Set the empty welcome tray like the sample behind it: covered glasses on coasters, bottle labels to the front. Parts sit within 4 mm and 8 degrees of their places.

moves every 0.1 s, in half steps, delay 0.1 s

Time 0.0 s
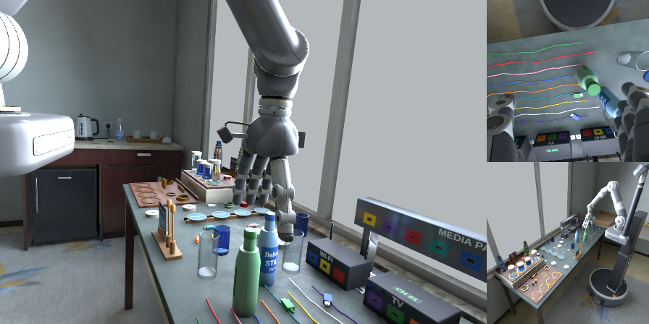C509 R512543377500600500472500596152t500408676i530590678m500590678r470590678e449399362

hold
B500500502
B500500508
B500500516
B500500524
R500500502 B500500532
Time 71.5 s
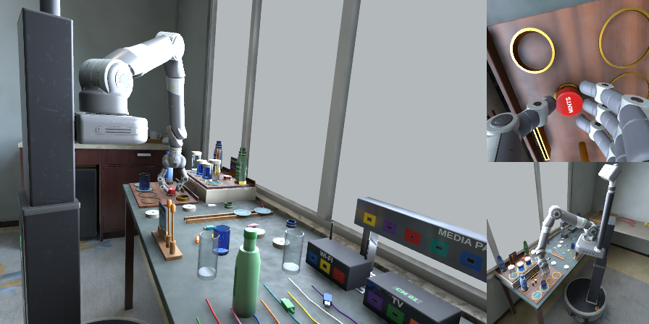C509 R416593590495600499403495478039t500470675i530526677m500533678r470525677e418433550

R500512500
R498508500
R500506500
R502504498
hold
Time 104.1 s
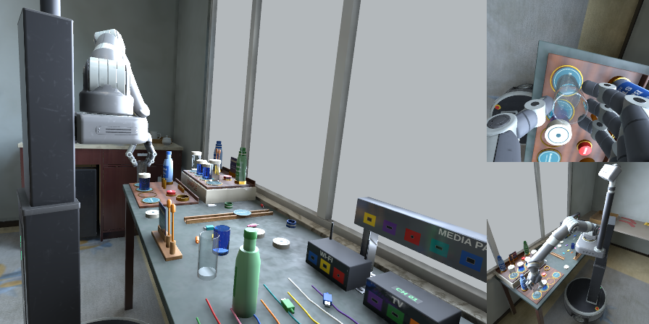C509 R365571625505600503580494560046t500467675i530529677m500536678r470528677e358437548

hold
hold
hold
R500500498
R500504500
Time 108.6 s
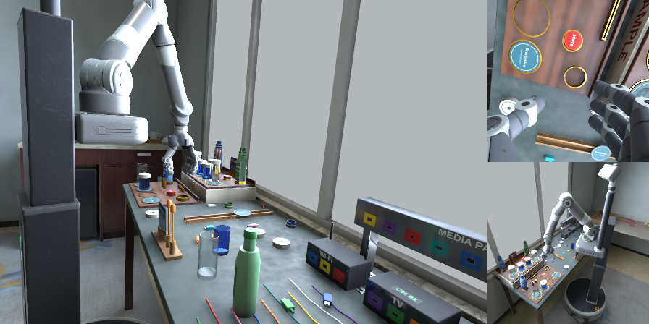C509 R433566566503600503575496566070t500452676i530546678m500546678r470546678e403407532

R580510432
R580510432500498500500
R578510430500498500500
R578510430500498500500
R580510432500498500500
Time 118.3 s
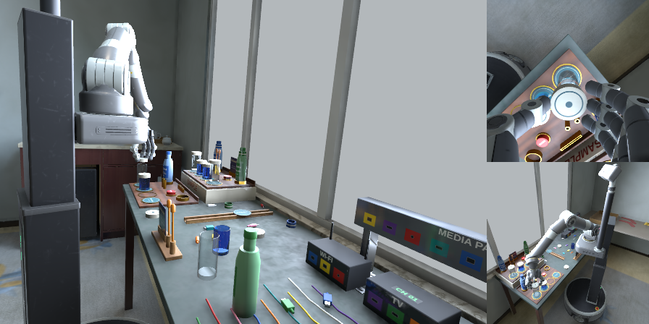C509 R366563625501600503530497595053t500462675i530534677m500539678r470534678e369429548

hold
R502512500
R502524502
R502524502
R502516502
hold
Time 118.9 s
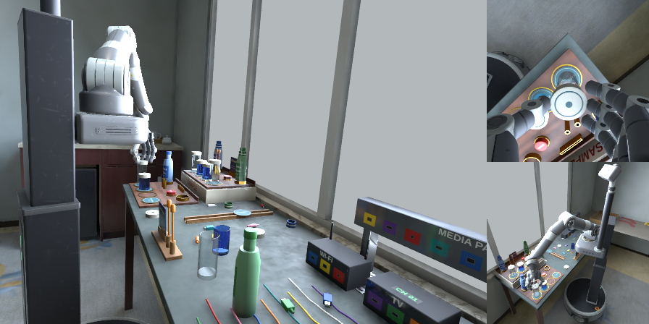C509 R366567625501600503530497595053t500462675i530534677m500539678r470534678e369432549

R500502500
hold
hold
R500508498
R500516498m500497499
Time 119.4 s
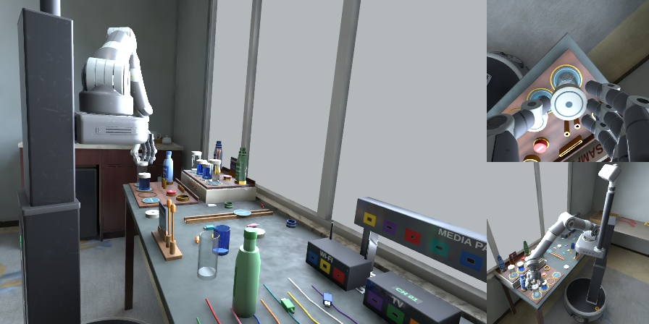C509 R366568625501600503530497595053t500462675i530534677m500539678r470534678e369433550

R502514498t500501500m500499500
R502504500500498500500t500499500i500501500m500501500r500501500
R500498500t500498500i500503500m500502500r500503500
R500498500500500500500t500496500i500504500m500504500r500504500
Rt500495500i500505500m500505500r500505500
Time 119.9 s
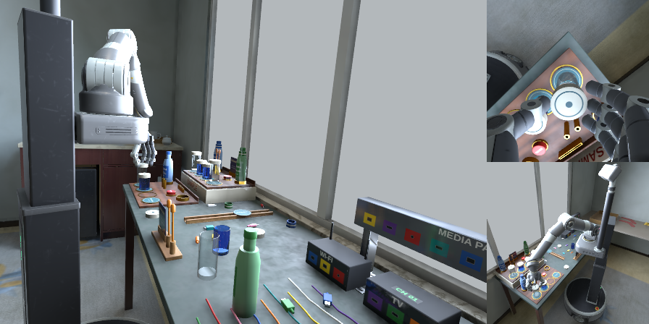C509 R366571625501600503529497596056t500461676i530536677m500540678r470536678e369434551

Rt500495500i500506500m500503500r500506500
Ri500505501m500501500r500505500
hold
Rt500498500
R500496498t500504500i500496500m500495499r500496500
R503482496i500495500m500495500
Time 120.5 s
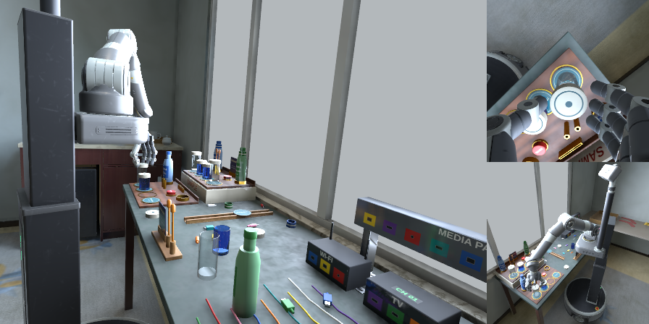C509 R366571625501600503530497595064t500456675i530543678m500544678r470542678e369434551

R509466493500498500500i500495500m500495500r500495500
R531462475500496500500t500500501i500499500m500500501r500500501
R554470454500492500500t500503500i500498500m500499500r500499500
R570478443500490500500i500498500m500497500r500498500
R579484438498490500500m500498500r500498500
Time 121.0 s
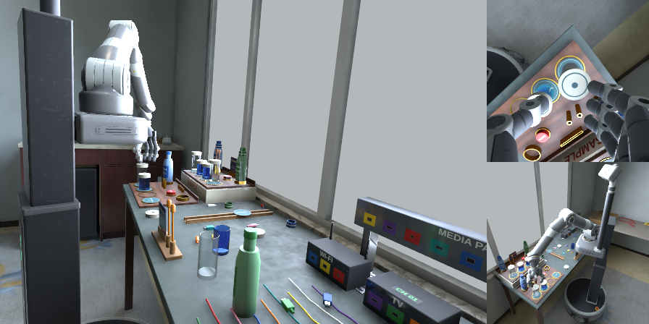C509 R373563619501600504526496596057t500459676i530538678m500539679r470539678e373425546

R581490436498490500500m500498500r500498500
R583494437498490500500t500503500i500498500m500498500
R583496437500490500500t500501500i500499500m500499500
R583498439500490500500
R585500439498490500500t500499500i500501500
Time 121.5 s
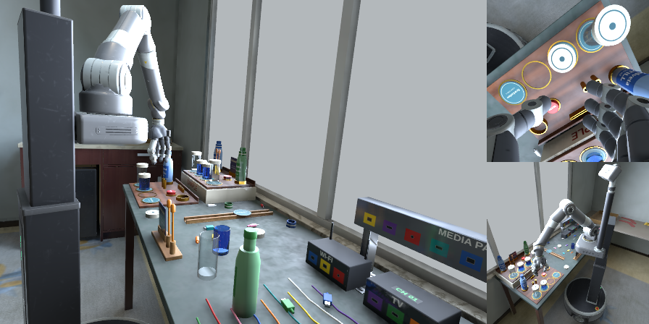C509 R395561602500600504516496599050t500462676i530536678m500536678r470537678e388413539

R587500441498490500500
R587502441498490500500
R587502441500490500500
R586504443500490500500
R588504444498490500500e554492479
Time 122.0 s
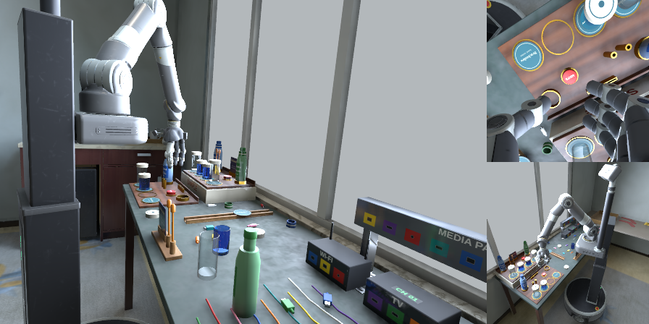C509 R419561585500600504506496600051t500462676i530536678m500536678r470536678e405408532

R590504444498490500500e554496479
R590506448500490500500
R590506448500490500500
R590506448500490500500
R589508450500490500500
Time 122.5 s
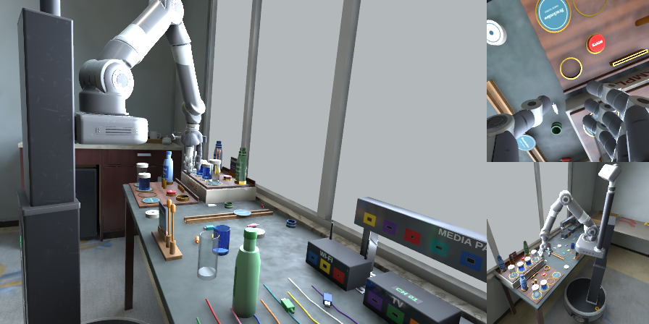C509 R444562570499600504496496600051t500462676i530536678m500536678r470536678e422407525

R591510450500490500500
R593510450500490500500
R593510452500492498500
R593510454500490498500
R593510454498490500500
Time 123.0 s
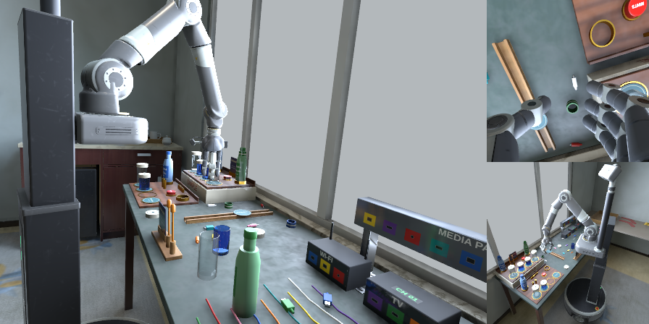C509 R470565556499600504486496599051t500462676i530536678m500536678r470536678e440409516

R595512455500490500500
R594514457500490500500
R594514459500490498500
R594514459500490498500e547530475
R594516461500490500500
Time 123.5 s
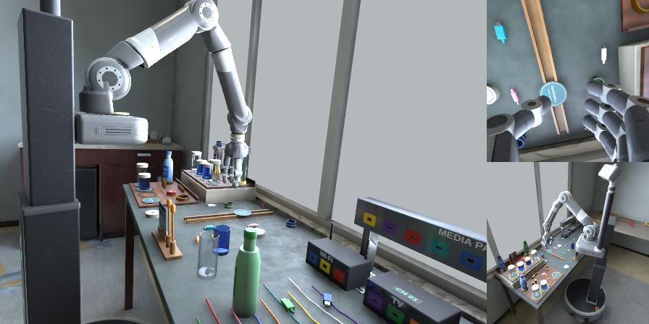C509 R496568543499600504476496597051t500462676i530536678m500536678r470536678e456416506

R596518461500490500500
R596520461500490498500
R593520463500490498500
R593522467500490498500
R595524467500490498500
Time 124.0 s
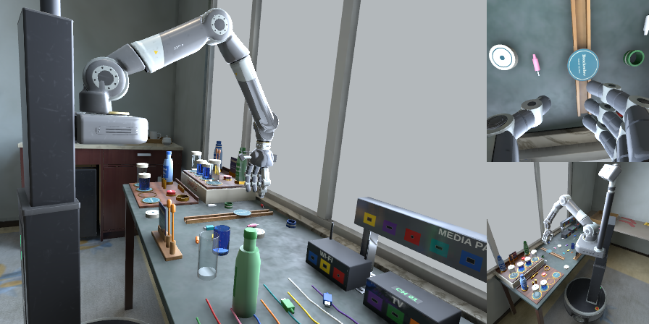C509 R523574532498600503466496594051t500462676i530536678m500536678r470536678e470428498

R595528467500490500500
R592534469500490500500
R588542472500490498500
R577548476500490498500
R551548486500494498500
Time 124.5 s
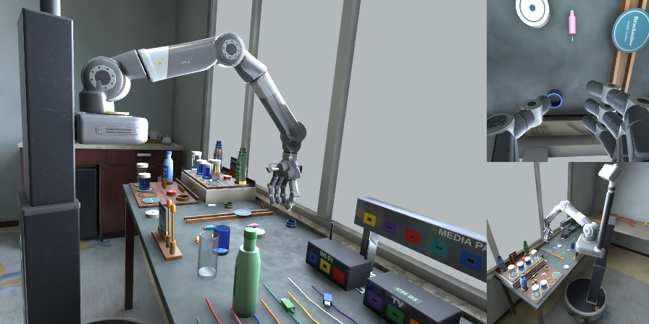C509 R549583523497600503457496590051t500462676i530536678m500536678r470536678e482449492

R523544494501496496500
R506526499
R502506500500500498500
hold
hold
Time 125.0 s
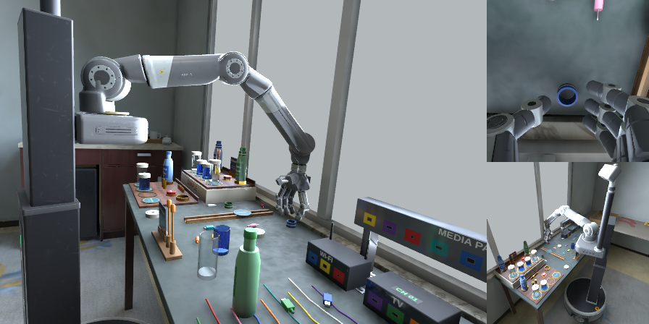C509 R556591521498600503453496588051t500462676i530536678m500536678r470536678e486461491

R500518502
R500534500m500499500
R500540500t500503500i500498500m500498500r500498500
R500532500t500502500
R500518500t500503500
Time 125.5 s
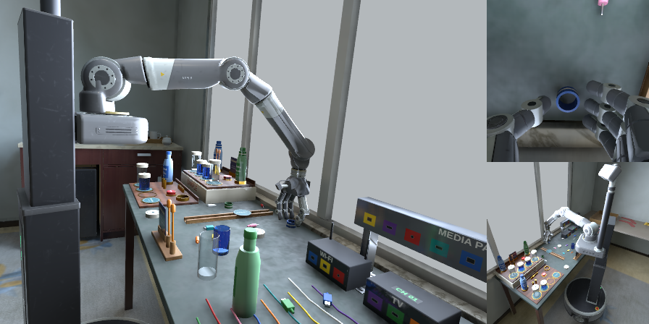C509 R556597521498600503453496588050t500462676i530536678m500536678r470536678e487466491

Rt500500501
R500500500t500501500
Rt500504500i500496500m500495500r500496500
Rt500512500i500488500m500488500r500488500
Ri500488500r500488500
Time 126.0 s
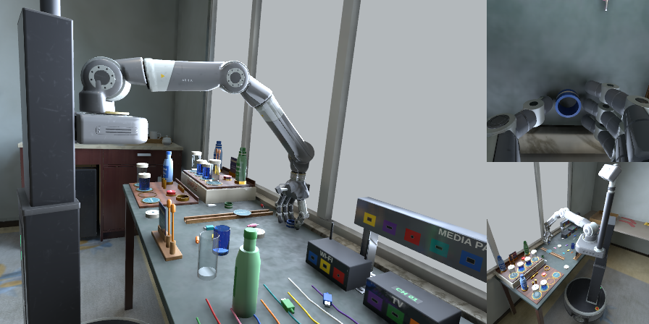C509 R556600521498600503453496588044t500465676i530533678m500532678r470533678e487467491

Rt500504499i500498499m500498499r500498499
Rt500503498i500502499m500498498r500502499
hold
Rt500506499i500497500m500493499r500497500
hold
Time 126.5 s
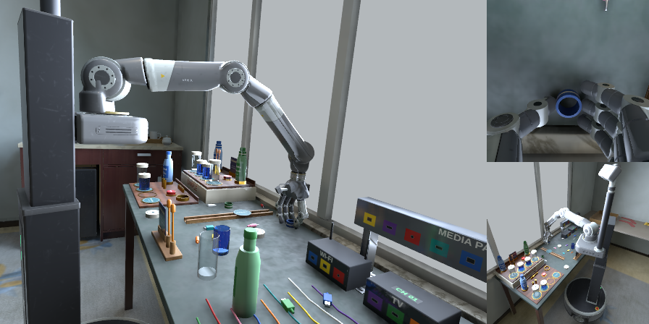C509 R556600521498600503453496588035t500471675i530527677m500529678r470528677e487467491

hold
R492480501m500492498
R479460505
R453452513500498500500
R426454518
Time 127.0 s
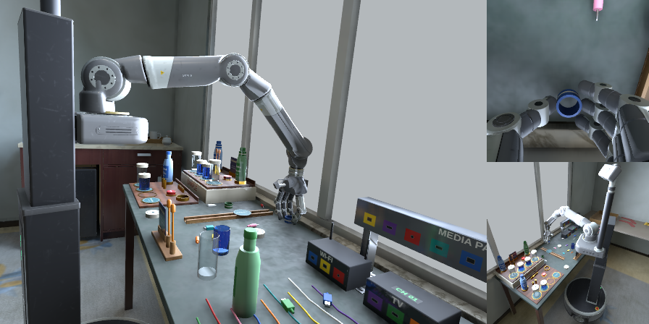C509 R553594521498600503453496588034t500472676i530523677m500529679r470524677e486462491

R411456524500498500500
R406458527
R406462529500498502500
R406466529500496502500
R405468533
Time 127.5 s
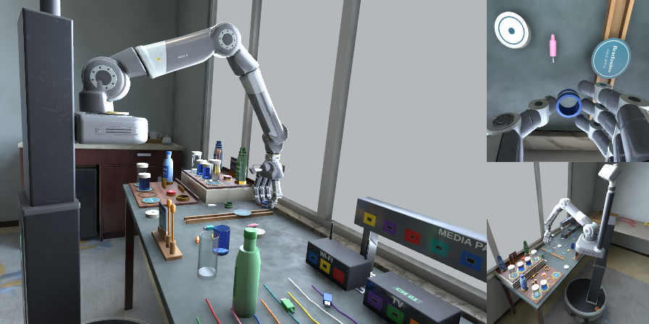C509 R528583529499600504451496587034t500472676i530523677m500529679r470524677e477438495

R405468535500498502500
R406470539500498502500e452450533
R408472542500498502500
R410472544500496502500
R410470544
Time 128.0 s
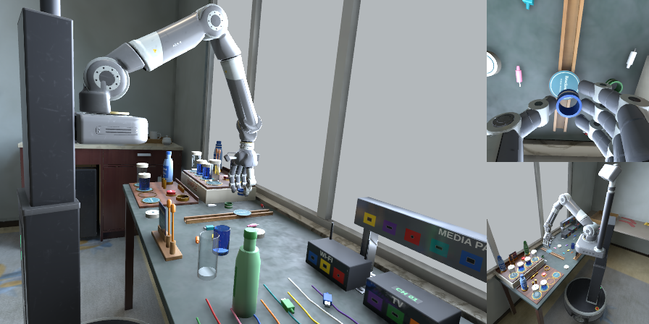C509 R502574540499600504449496586034t500472676i530523677m500529679r470524677e464423502

R409472546500498502500
R411474550500498502500
R412474554
R414472555500496500500
R416474555
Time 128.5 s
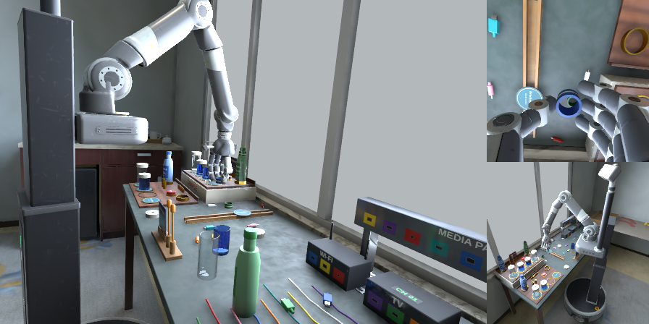C509 R477566554498600504447496585034t500472676i530523677m500529679r470524677e449413511

R417474559500498502500
R419476562498498502500
R421476564
R420476566500498500500
R424476567502496502500
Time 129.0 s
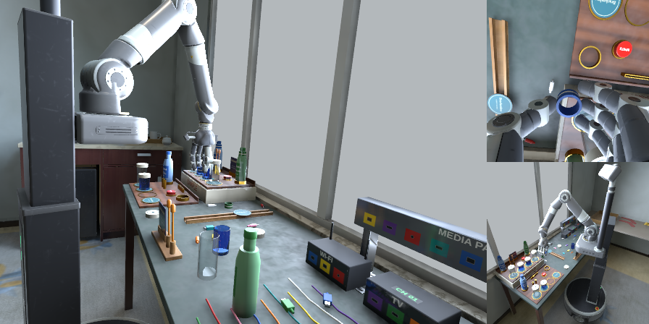C509 R453559571498600503446497584034t500472676i530523677m500529679r470524677e433408519

R426476569502496502500e453498527
R427476571e450502530
R427478575500498500500
R431480576500496500500
R435480576
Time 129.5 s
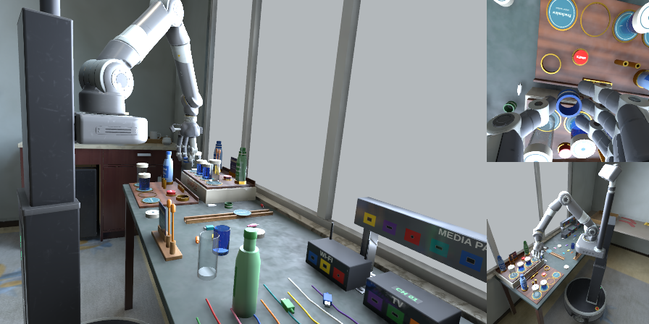C509 R433553591498600503443496582034t500472676i530523677m500529679r470524677e420407527

R434478578500498500500
R436480581500498500500
R438482583502498500500
R441484586502496500500
R443482588
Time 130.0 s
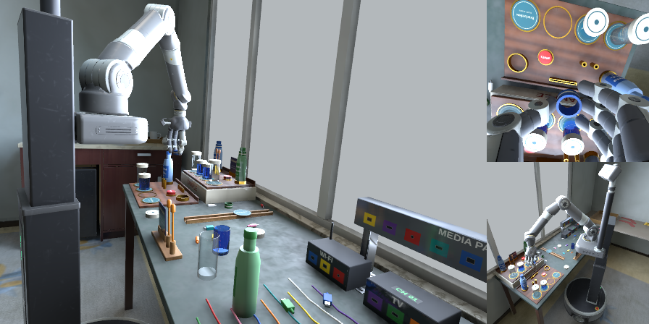C509 R415547614498600503441496581034t500472676i530523677m500529679r470524677e411413536

R443484588
R445488586502498500500
R450492585502496500500
R457496578
R471508554
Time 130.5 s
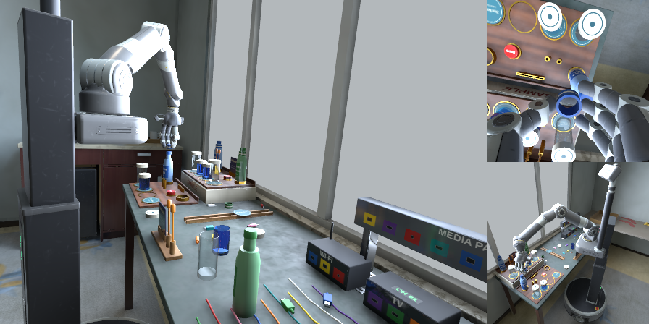C509 R400544638498600503439497579034t500472676i530523677m500529679r470524677e403426548

R485516530
R496510512
R500502502
hold
hold
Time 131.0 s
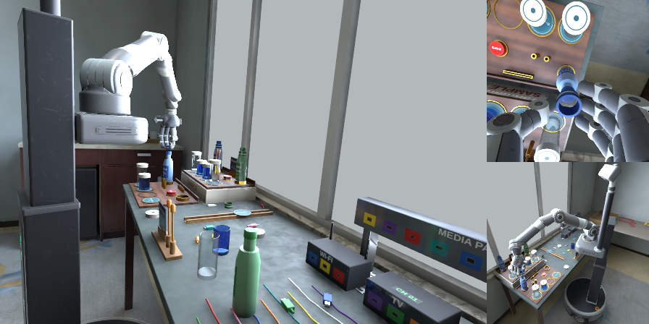C509 R397546645498600503439496579034t500472676i530523677m500529679r470524677e400434554

R500500500
hold
R500504500
R500512500
R500516500
R500516500
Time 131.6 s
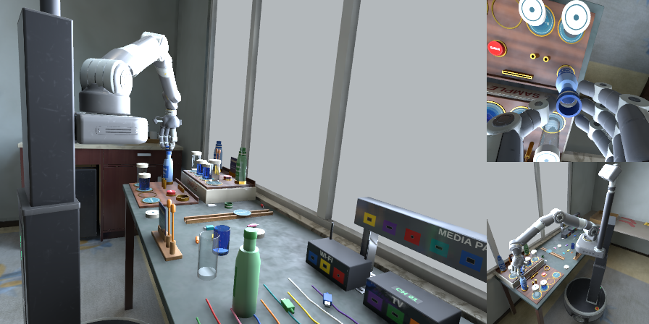C509 R397548645498600503439496579034t500472676i530523677m500529679r470524677e400434554

R500522500
R500532500
R500540500
R500540500500498500500
R500532498
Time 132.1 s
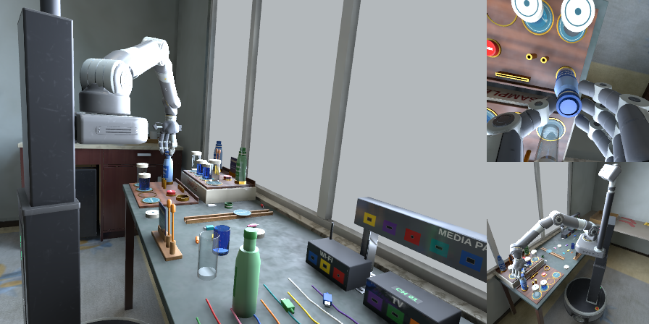C509 R397557645498600503439496579034t500472676i530523677m500529679r470524677e401439556

R502516498500500500500
R500506498
R500502500
hold
hold
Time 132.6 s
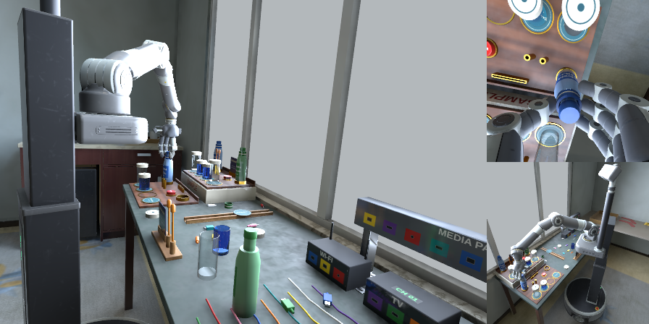C509 R397560645498600503439496579034t500472676i530523677m500529679r470524677e401441557

hold
Rt500502499m500496499
Rt500500499m500499500
Rt500498500i500502500m500502500r500502500
Rt500497500i500503500m500503500r500503500
Rt500496500i500505500m500504500r500505500
Rt500494500i500508500m500505499r500507500
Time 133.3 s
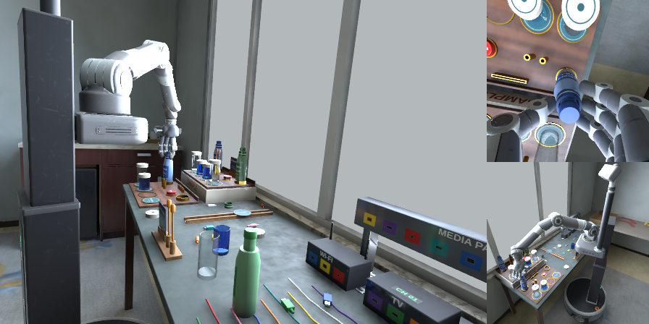C509 R397560645498600503439496579039t500469676i530525677m500532679r470526677e401441557

Rm500502499r500507500
Rt500497500
Rm500499500r500503501
hold
R500490500t500498500i500502500m500501500r500502500
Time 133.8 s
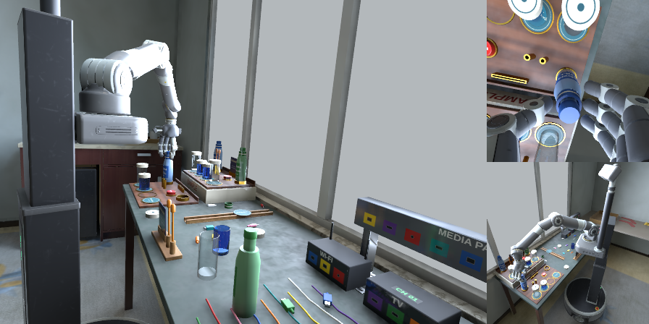C509 R397560645498600503439496579046t500464676i530533678m500534678r470533678e401441557

R500474500
R502452498t500492500i500509501m500508500r500508500
R504432499500496500500t500484500i500517500m500516500r500516500
R516420499500492500500t500480500i500521500m500520500r500520500
R531420497498490500500t500484500
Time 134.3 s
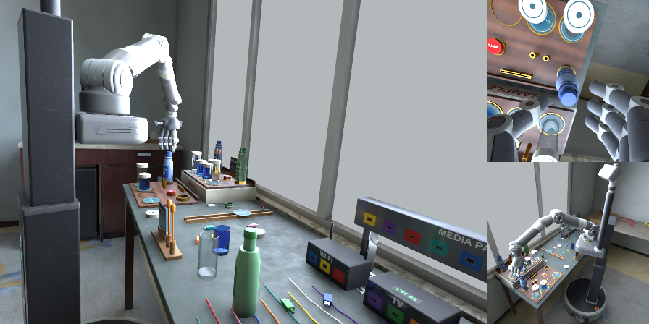C509 R397548645498600503437496578066t500455676i530544678m500544678r470544678e401436555

R543434497498488500500r500509500
R545456497500490500500i500503500
R537482496500492500500
R525508496498494500500
R514518498498496500500
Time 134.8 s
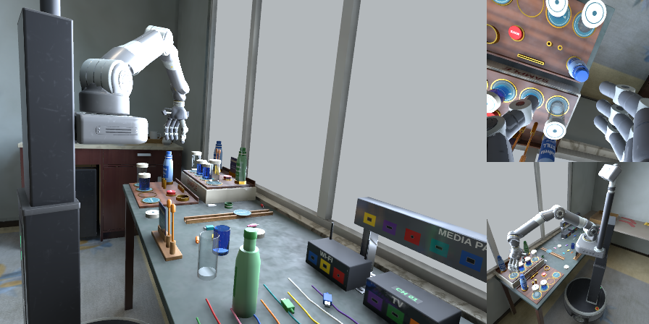C509 R408535644497600503430496571090t500443676i530556678m500555678r470556678e406429550

hold
hold
hold
R500500500
hold
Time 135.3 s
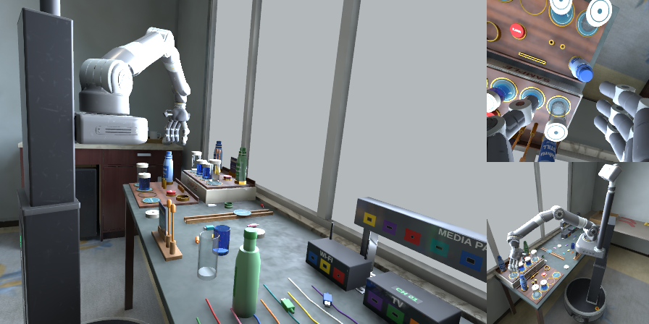C509 R409537644498600502429497570090t500442676i530556678m500556678r470556678e407431551

R500500500 B497500494
B492500483
B486500470
R503498496 B481501459
B476501448
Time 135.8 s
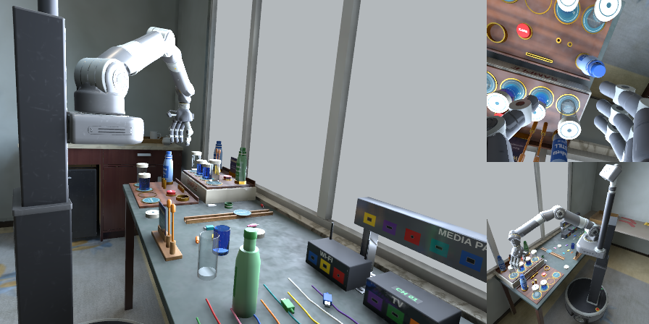C509 R418538639498600502434497575090t500442676i530556678m500556678r470556678e409431547

R504498499 B472501441
B469502435
R500500498 B467502429
B465502427
B465502426
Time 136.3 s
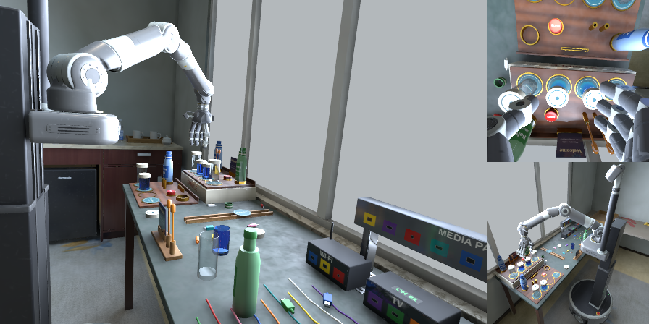C509 R448538614498600503454497589090t500442676i530556678m500556678r470556678e416431529

B465503426
B467502429
B469502436
B473502443
R500500502 B477501451
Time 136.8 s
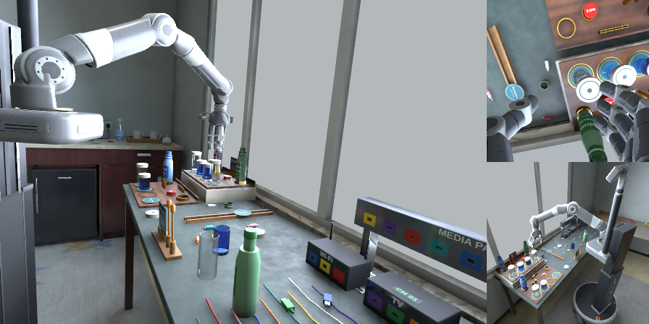C509 R472537580499600503480497598090t500442676i530556678m500556678r470556678e419431507

B481501462
B486501471
R498500502 B492501482
R497500504
hold
